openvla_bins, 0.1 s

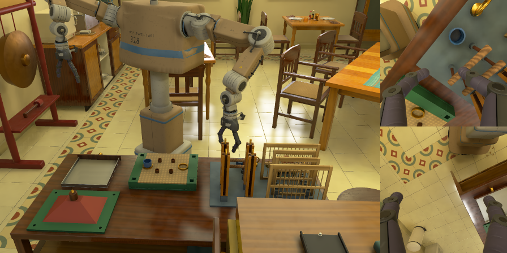R -605 -243 1597, 1 88 47, 84 25 -48, 126, tips 0 -74 146, 0 74 147. L 167 89 1410, 1 88 47, 64 35 -68, 46, tips 0 32 146, 0 -31 146. Base. Camera 854, -1 -88 -47

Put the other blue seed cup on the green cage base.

128 128 128 128 128 128 255 128 128 128 128 128 128 141 133 132 128 117 122 93 128 128 128 128 128 128 128 128 128
